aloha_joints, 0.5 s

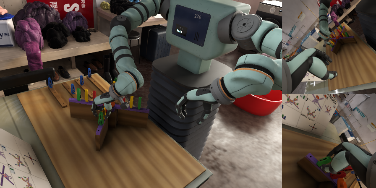R joints 82 5 -91 58 90 -111 158, 516 14 163, -1 -6 -100, 69 -72 4, 15, tips 12 20 104, 13 59 105, 6 37 61. L joints 38 87 -33 103 142 -78 -28, 417 337 341, 0 -1 -100, -34 94 -1, 31, tips 12 -18 104, 18 -61 105, 4 -62 105. Torso joints 358. Base. Camera 831 577 703, -56 -62 -55, -78 62 9
[0.668, 1.524, -0.568, 1.799, 2.471, -1.368, -0.492, 0.38, 0.012, -0.018, 0.104, 0.018, -0.061, 0.105, 0.004, -0.062, 0.105, 1.428, 0.083, -1.592, 1.017, 1.570, -1.945, 2.751, 0.19, 0.012, 0.020, 0.104, 0.013, 0.059, 0.105, 0.006, 0.037, 0.061, 0.358, 0.000, 0.000, 0.000]

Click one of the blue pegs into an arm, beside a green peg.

[0.670, 1.524, -0.569, 1.801, 2.469, -1.367, -0.489, 0.38, 0.012, -0.018, 0.104, 0.018, -0.060, 0.105, 0.004, -0.062, 0.105, 1.478, 0.283, -1.572, 1.326, 1.639, -2.024, 2.820, 0.19, 0.012, 0.020, 0.104, 0.013, 0.059, 0.105, 0.005, 0.037, 0.063, 0.358, 0.000, 0.000, 0.000]
